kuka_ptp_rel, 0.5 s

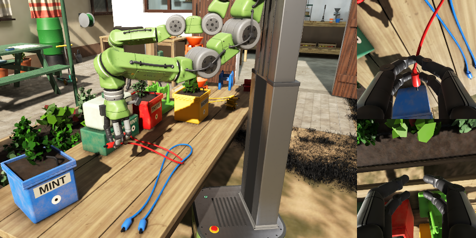R joints 8 17 59 8 33 -103 148, 595 -269 127, -2 1 -100, -57 -82 0, 26, tips 18 -21 147, 18 21 146, -18 21 147, -18 -22 147. L joints 22 10 38 53 135 127 55, 532 374 130, -1 -1 -100, -53 85 0, 0, tips 19 5 146, 18 -6 147, -18 -16 146, -18 12 145. Torso joints 785. Base. Camera 398 1189 542, -7 -92 -38, -100 7 -1

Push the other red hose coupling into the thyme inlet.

R: PTP_REL {A1 -0.02, A2 0.05, A3 -0.06, A4 -0.01, A5 -0.01, A6 0.01, A7 0.01}
R: GRIP(26.4)
L: PTP_REL {A1 -14.06, A2 -10.54, A3 8.97, A4 5.48, A5 -5.67, A6 7.72, A7 -12.28}
